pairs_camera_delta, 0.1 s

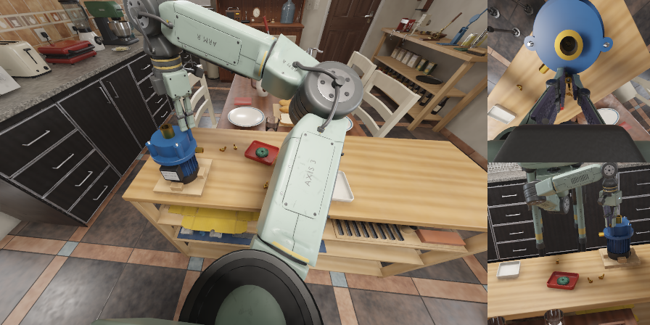R -176 -121 489, -1 69 73, -64 -56 52, 11. Base. Head 5 47. Camera 489, 0 -68 -73

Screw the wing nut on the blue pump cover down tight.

rotation rx=+0.0 ry=+12.7 rz=+12.8 grip=-10 | base forward=+0 left=+0 turn_left=+0.0
